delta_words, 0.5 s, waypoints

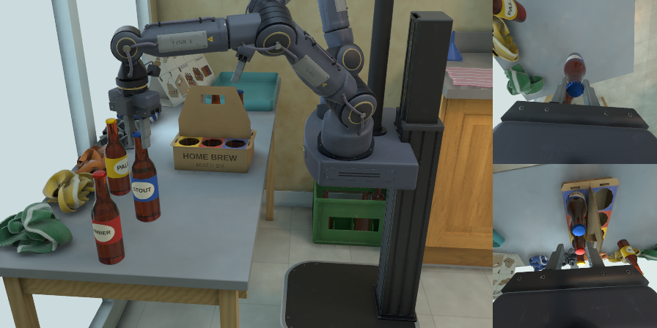R -37 450 1583, -37 93 5, -14 0 -99, 42. L -253 461 1097, 0 100 0, 88 0 -48, 29. Base. Camera 719, -1 43 90, 100 1 0

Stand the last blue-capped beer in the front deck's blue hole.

R left 1 up 31 away 105 tipaway 0 open 23 L right 43 up 51 away 83 cw 15 close 29 B500500500
